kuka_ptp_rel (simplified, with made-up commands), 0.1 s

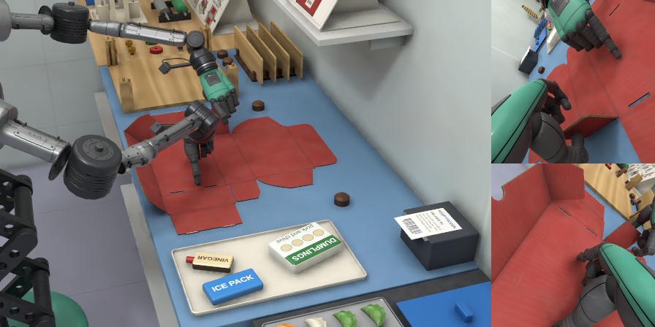R joints 71 30 -74 75 95 -59 -51, 545 -41 11, 1 -1 -100, 10 100 -1, 75, tips 15 -14 122, 15 108 123, 6 44 75, -10 40 66, -21 39 59. L joints 81 25 -82 46 122 -57 -89, 660 107 43, 24 -12 -96, -3 99 -14, 23, tips 17 -20 107, 17 -73 107, 6 -44 74, -10 -40 67, -21 -39 60. Torso joints 225. Base. Camera 236 -1527 975, 24 81 -53, 96 -29 -1

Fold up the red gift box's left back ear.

R: GRIP(60.2)
L: PTP_REL {A1 -0.05, A2 -1.51, A3 0.06, A4 -0.58, A5 -0.66, A6 0.58, A7 0.85}
L: GRIP(21.9)
